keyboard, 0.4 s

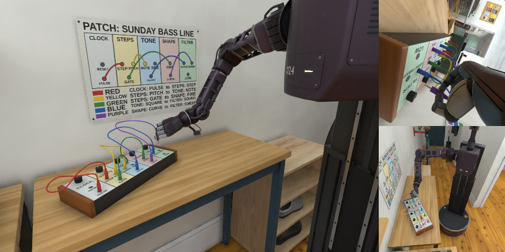R -137 272 787, -88 41 26, -28 1 -96, 0, tips 15 29 91, 16 45 92, 5 38 52, -8 37 47, -19 35 42. Base. Camera 378, 0 28 96, 100 2 0

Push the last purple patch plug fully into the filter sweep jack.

> d1 f5 w1 i1 j1 x1
